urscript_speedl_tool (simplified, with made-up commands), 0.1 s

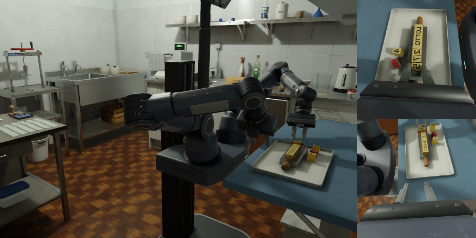R 273 307 815, 35 80 49, 81 0 -59, 39. L 510 397 1055, -28 81 -52, -81 9 58, 27. Base. Camera 456, 0 27 96, 100 0 0

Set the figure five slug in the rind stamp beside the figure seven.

right: speedl(in_tool([0.000, 0.000, 0.000, 0.00, 0.00, 0.00]), a=5)
right: rq_move(164)
left: speedl(in_tool([-0.008, -0.011, 0.024, -0.19, -0.02, -0.13]), a=5)
left: rq_move(255)
set_base([0.000, 0.000, 0.00])
